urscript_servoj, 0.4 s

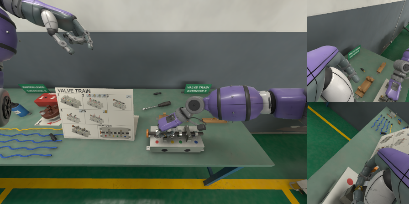R joints 101 44 -115 106 115 -35 -55, 378 -57 108, -1 4 -100, -10 99 4, 0, tips 18 36 106, 20 56 108, 6 45 63, -10 42 56. L joints 90 41 -20 73 102 -111 13, 461 224 488, -40 -49 -77, -77 64 0, 25, tips 15 -19 125, 15 -75 125, 6 -43 74, -10 -40 66. Torso joints 513. Base. Head 0 42. Camera 116 0 575, 74 0 -67, 0 -100 0
servoj([1.7599, 0.7679, -1.9996, 1.8516, 2.0088, -0.6165, -0.9515]) # right
rq_move(255) # right
set_thumb([0.018, 0.036, 0.106]) # right
set_index([0.020, 0.056, 0.108]) # right
set_middle([0.006, 0.045, 0.063]) # right
set_ring([-0.010, 0.042, 0.056]) # right
servoj([1.5789, 0.7108, -0.3462, 1.2691, 1.7869, -1.9305, 0.2274]) # left
rq_move(189) # left
set_thumb([0.015, -0.019, 0.125]) # left
set_index([0.015, -0.075, 0.125]) # left
set_middle([0.006, -0.043, 0.074]) # left
set_ring([-0.010, -0.040, 0.066]) # left
set_torso([0.513])
set_base([0.000, 0.000, 0.0000])
set_head([-0.0011, 0.7389])

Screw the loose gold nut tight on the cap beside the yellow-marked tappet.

servoj([1.9142, 0.7822, -2.2300, 2.0375, 1.3217, -0.3277, 0.0532]) # right
set_thumb([0.019, 0.043, 0.102]) # right
set_index([0.021, 0.047, 0.103]) # right
set_ring([-0.010, 0.041, 0.057]) # right
servoj([1.5795, 0.7093, -0.3479, 1.2691, 1.7853, -1.9299, 0.2277]) # left
set_middle([0.006, -0.043, 0.075]) # left
set_base([0.000, 0.000, -0.0005])
set_head([-0.0022, 0.7375])
